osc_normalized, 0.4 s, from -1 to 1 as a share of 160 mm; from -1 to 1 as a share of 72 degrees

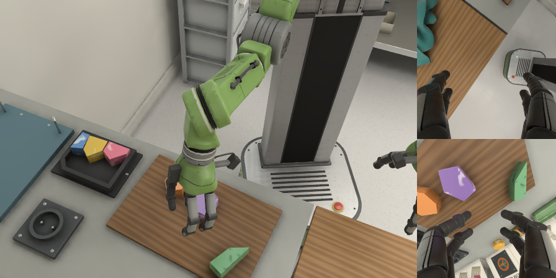R 519 -443 96, 28 -17 -94, 90 39 20, 52, tips 18 -34 147, 18 34 146, -18 34 147, -18 -34 147. L 512 -16 127, 1 -16 -99, -99 -10 1, 126, tips 18 74 147, 18 -74 147, -18 -74 147, -18 74 147. Base. Camera 919 -422 852, -62 3 -79, 6 100 0

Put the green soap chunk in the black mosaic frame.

[0.393, 0.366, -0.129, 0.074, 0.198, 0.170, 0.17, 0.000, 0.000, 0.000, 0.000, 0.000, 0.000, 0.000, 0.000, 0.000, 0.000, 0.000, 0.000, 0.004, -0.001, -0.003, 0.000, 0.000, 0.000, -1.00, 0.000, 0.000, 0.000, 0.000, 0.000, 0.000, 0.000, 0.000, 0.000, 0.000, 0.000, 0.000, 0.000, 0.000, 0.000]
